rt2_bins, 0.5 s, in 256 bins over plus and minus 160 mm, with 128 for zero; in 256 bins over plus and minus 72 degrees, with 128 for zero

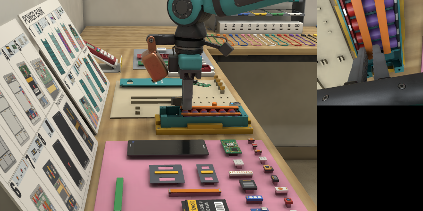R 738 -208 875, 1 0 -100, -23 97 0, 11. Camera 606 818 1208, 18 -93 -31, -98 -19 1

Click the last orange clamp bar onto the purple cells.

0 128 128 125 128 128 128 207
